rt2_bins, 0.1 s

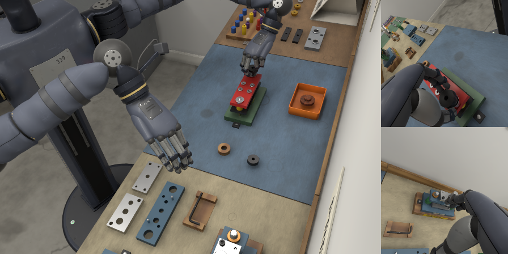R 574 37 312, 0 0 -100, 100 0 0, 96, tips 15 -12 123, 21 106 124, 4 106 125, -13 107 122, -28 104 102. L 393 534 117, 0 0 -100, -1 100 0, 36, tips 15 -20 124, 24 -72 125, 6 -71 125, -10 -43 56, -22 -42 51. Camera 1002 -218 915, -54 40 -74, 68 73 -10

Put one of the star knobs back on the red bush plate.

0 128 128 128 128 128 128 0 128 128 128 128 128 128 128 128 128 128 128 128 128 128 128 128 128 128 128 128 169 152 128 128 128 128 128 128 128 128 128 128 128 128 128 128 128
